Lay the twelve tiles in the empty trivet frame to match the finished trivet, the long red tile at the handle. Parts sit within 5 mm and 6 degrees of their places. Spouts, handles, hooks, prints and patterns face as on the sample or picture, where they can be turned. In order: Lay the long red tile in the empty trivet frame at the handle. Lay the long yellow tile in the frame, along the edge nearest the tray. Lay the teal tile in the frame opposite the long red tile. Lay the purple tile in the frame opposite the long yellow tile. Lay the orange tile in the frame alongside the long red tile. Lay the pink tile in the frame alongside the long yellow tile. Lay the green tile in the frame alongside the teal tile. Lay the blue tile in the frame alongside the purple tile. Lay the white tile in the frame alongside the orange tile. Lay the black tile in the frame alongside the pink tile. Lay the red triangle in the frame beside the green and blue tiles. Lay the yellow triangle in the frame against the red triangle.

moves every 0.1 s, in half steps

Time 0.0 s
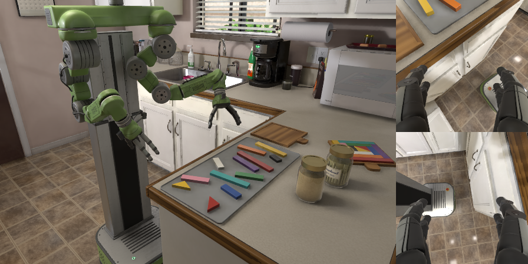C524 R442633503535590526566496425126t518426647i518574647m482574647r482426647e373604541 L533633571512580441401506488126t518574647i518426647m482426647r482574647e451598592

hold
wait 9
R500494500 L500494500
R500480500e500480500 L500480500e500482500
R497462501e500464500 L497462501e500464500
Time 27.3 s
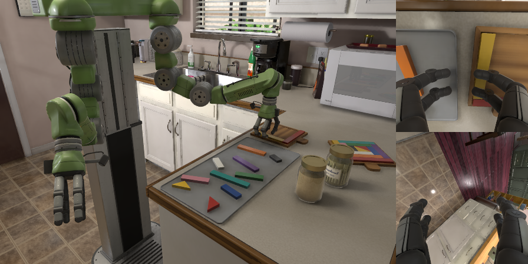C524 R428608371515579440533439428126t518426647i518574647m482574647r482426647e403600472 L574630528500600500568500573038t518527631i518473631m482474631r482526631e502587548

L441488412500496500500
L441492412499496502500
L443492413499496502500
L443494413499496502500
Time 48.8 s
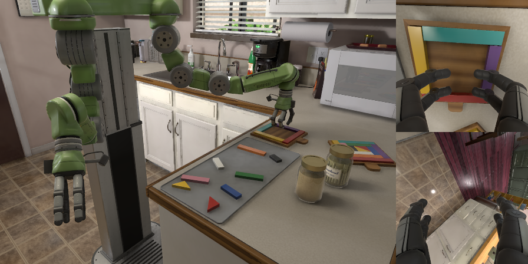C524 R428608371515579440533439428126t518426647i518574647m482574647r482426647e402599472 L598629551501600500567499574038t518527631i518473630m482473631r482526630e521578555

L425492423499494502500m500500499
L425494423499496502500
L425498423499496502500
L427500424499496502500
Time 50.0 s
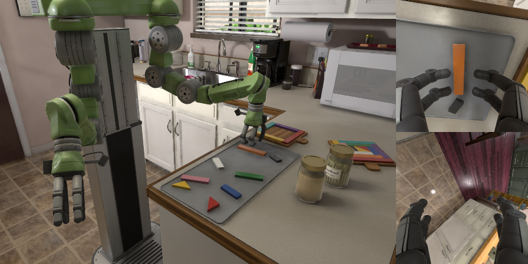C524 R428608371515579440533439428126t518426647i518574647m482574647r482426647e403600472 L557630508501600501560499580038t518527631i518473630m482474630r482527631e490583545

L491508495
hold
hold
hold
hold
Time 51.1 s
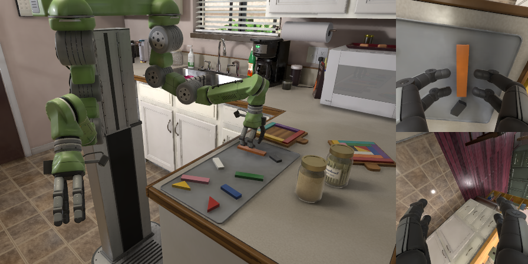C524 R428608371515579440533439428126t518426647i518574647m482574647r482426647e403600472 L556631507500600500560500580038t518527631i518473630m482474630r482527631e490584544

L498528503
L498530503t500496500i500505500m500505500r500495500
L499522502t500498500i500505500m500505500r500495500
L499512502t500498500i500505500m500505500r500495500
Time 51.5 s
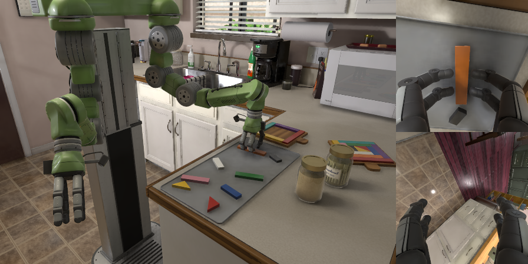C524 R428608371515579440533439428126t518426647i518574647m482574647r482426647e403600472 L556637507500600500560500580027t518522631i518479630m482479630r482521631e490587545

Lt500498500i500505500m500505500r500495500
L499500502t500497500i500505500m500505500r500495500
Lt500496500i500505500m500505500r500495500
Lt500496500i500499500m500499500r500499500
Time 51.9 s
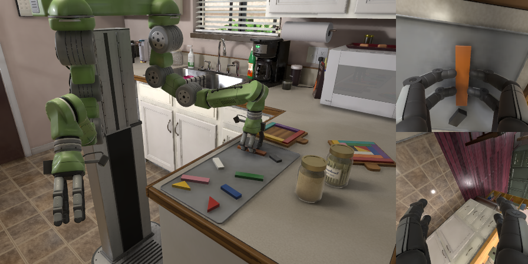C524 R428608371515579440533439428126t518426647i518574647m482574647r482426647e403600472 L556637507500600500560500580019t518518631i518483631m482483631r482518631e490587545

Lt500496500i500499500m500499500
Lt500499499i500505498m500505498r500495498
Lt500497497i500510496m500510496r500492496
L499500502t500495496i500514494m500513494r500488494
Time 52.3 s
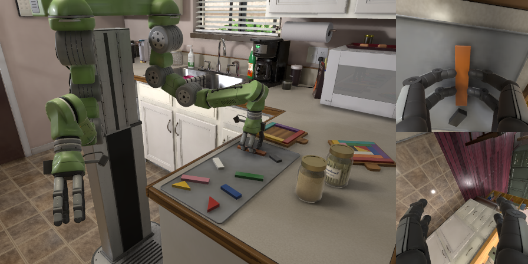C524 R428608371515579440533439428126t518426647i518574647m482574647r482426647e403600472 L556637507500600500560500580019t518518631i518483631m482483631r482517631e490587545

L499492502i500512494
L501482503500498500500r500488494
L506470506500492500500
L515462514499486502500
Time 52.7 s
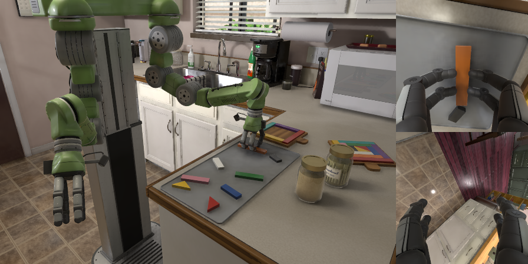C524 R428608371515579440533439428126t518426647i518574647m482574647r482426647e403600472 L556634508500600500558499582018t518518631i518483631m482483631r482518631e490585545

L527464524499476502500
L539472531500468500500
L546480533501462498500
L546484533501462498500
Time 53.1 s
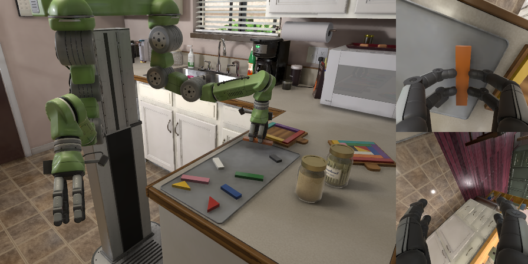C524 R428608371515579440533439428126t518426647i518574647m482574647r482426647e403600472 L564629513500600500539500592018t518518631i518483631m482483631r482518631e496581545

L544488535500462500500
L544490535500462500500
L544492535501462498500
L544494535499462497500
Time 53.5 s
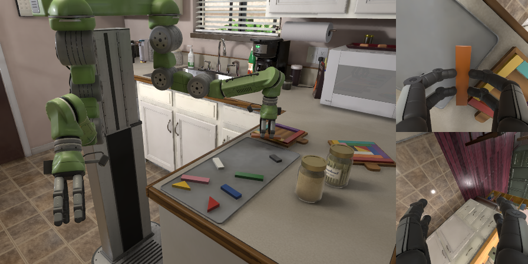C524 R428608371515579440533439428126t518426647i518574647m482574647r482426647e403600472 L574627520499600501512500599018t518518631i518483631m482483631r482518631e503577545

L544496535499462497500e535492505
L544496535500462500500e537492504
L544496535500462500500
L544498535501462498500
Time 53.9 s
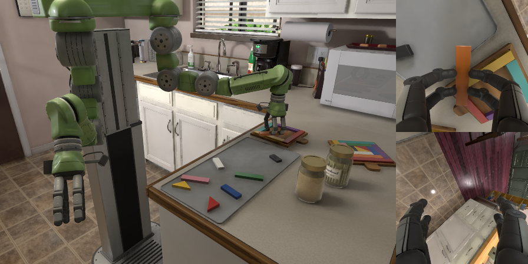C524 R428608371515579440533439428126t518426647i518574647m482574647r482426647e403601471 L584626527499600500484500599018t518518631i518483631m482483631r482518631e510575547

L543500533501462498500
L544500532501462498500
L544500535501462498500
L543502533501464498500
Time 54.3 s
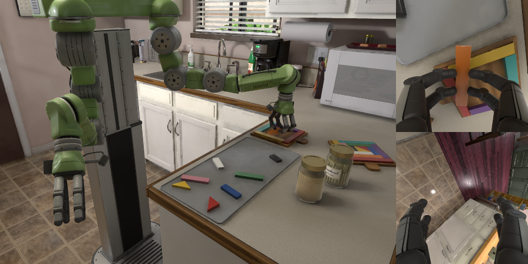C524 R428608371515579440533439428126t518426647i518574647m482574647r482426647e403600471 L594627534499600501457499590018t518518631i518483631m482483631r482518631e519571548

L543506533499464497500
L542508531499464497500
L536508529501468498500
L529508522500474500500
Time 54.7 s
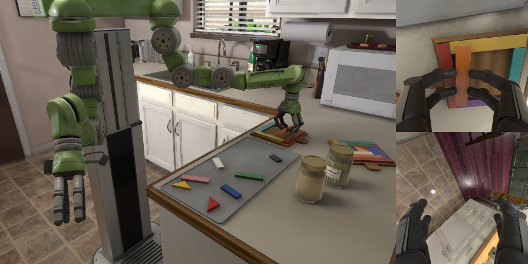C524 R428608371515579440533439428126t518426647i518574647m482574647r482426647e403600472 L603629540499600501436499577018t518518631i518483631m482483631r482518631e526567550

L518510516500482500500
L511510509501490498500
hold
L497500501499498497500
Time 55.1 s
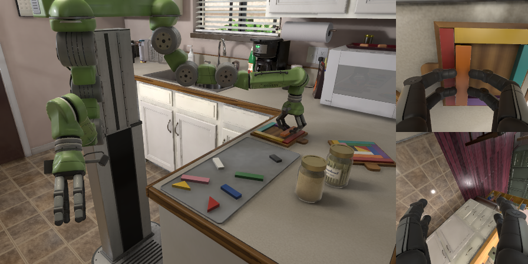C524 R428608371515579440533439428126t518426647i518574647m482574647r482426647e403600472 L606631543499600501429499571018t518518631i518483631m482483631r482518631e530566551

hold
hold
hold
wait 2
L497498498
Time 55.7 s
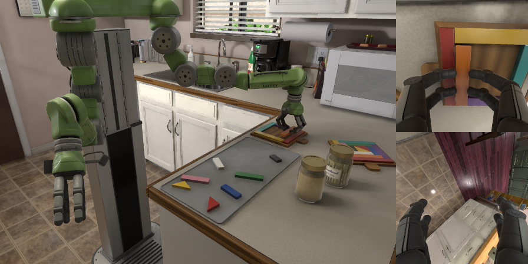C524 R428608371515579440533439428126t518426647i518574647m482574647r482426647e403600471 L606631543500600501429500570018t518518631i518483631m482483631r482518631e529567551

hold
hold
hold
L497502501
L498508499
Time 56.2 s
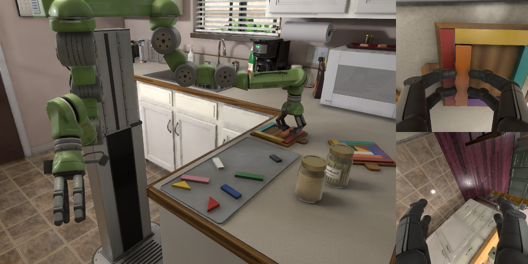C524 R428608371515579440533439428126t518426647i518574647m482574647r482426647e403600472 L606632542500600501429500570018t518518631i518483631m482483631r482518631e529567551

L500512500500498500500
L500510500
L498506499
L497504498
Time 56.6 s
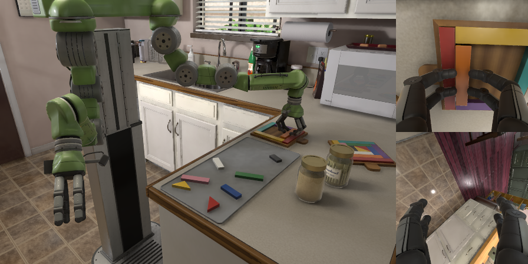C524 R428608371515579440533439428126t518426647i518574647m482574647r482426647e403600472 L606634542500600501428499570018t518518631i518483631m482483631r482518631e530567551

L498502499
L497502501
L497500501
hold
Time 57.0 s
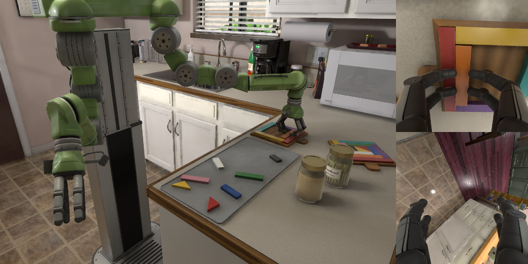C524 R428608371515579440533439428126t518426647i518574647m482574647r482426647e403600472 L606635542500600501428499570018t518518631i518483631m482483631r482518631e530568551

hold
L497500501t500495497i500509496m500509496r500490495
Lt500498499i500503499m500503499r500496499
L497500501t500501500i500499500m500499500r500501500
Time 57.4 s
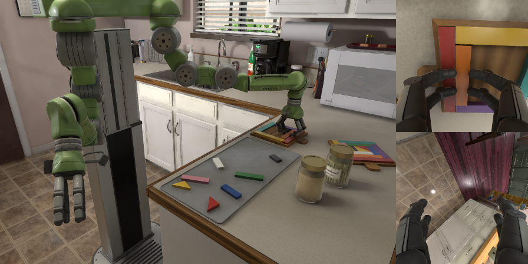C524 R428608371515579440533439428126t518426647i518574647m482574647r482426647e403600472 L606636542500600501428499570019t518518631i518483631m482483631r482518631e530568551

L497498501t500502500
L496490500t500503500i500497500m500497500r500503500
L493482496500502500500t500504500i500495500m500494500r500505500
L481476486500506500500t500508500i500491500m500491500r500508500
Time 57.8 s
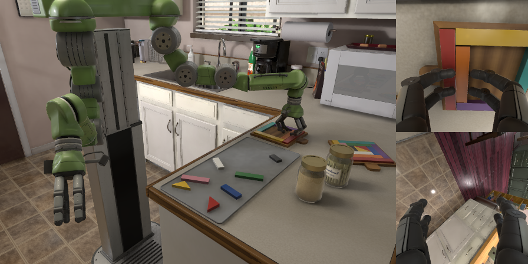C524 R428608371515579440533439428126t518426647i518574647m482574647r482426647e403600472 L606633541500600501429500570026t518522631i518480631m482479631r482521631e529568551

L461476471500510500500t500506500r500507499
L440478453500516500500
L423480438500520500500
L413484432499522502500e434522478
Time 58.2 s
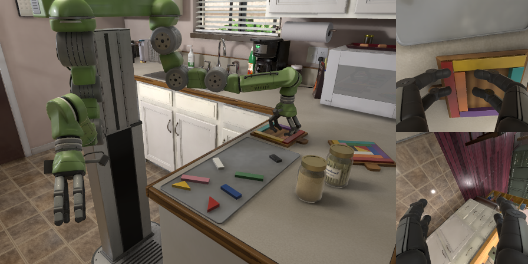C524 R428608371515579440533439428126t518426647i518574647m482574647r482426647e403600472 L593629531501600501438500578038t518527631i518474631m482474631r482527630e519570548

L409488430499524502500e435522479
L412492429499524502500m500500499e439520481
L414494430499524502500
L414496433501524503500
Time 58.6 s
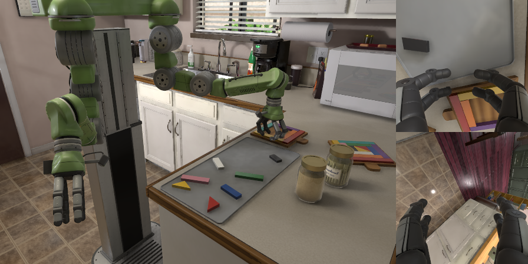C524 R428608371515579440533439428126t518426647i518574647m482574647r482426647e403600472 L575627516501600500452500588038t518527631i518473631m482474630r482527630e505575544

L413496432501524503500
L414498430499524502500
L412498429499524502500
L414500430499522502500
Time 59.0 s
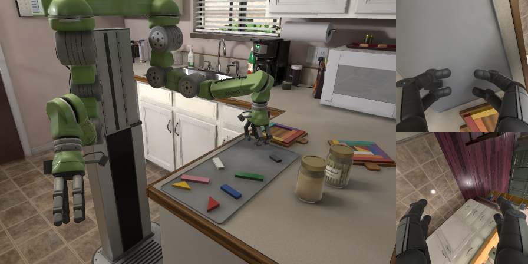C524 R428608371515579440533439428126t518426647i518574647m482574647r482426647e403600472 L557627502501600501468500595038t518527631i518473631m482474630r482527630e493576542

L413500432499524502500
Re501498498 L414500430499524502500e467516489
L414500430499524502500e471516487
L415502431499524502500e474508484
